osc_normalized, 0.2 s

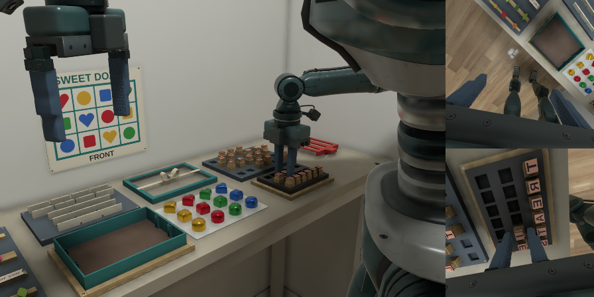R 245 -365 46, 0 0 -100, -87 49 0, 27. L 384 162 296, 0 0 -100, 0 -100 0, 110. Base. Camera 91 515 398, 32 -89 -32, -94 -34 -1

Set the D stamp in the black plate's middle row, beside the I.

[0.068, -0.051, 0.076, 0.000, 0.000, 0.000, 0.52, 0.000, 0.000, 0.000, 0.000, 0.000, 0.000, -1.00, 0.000, 0.000, 0.000]
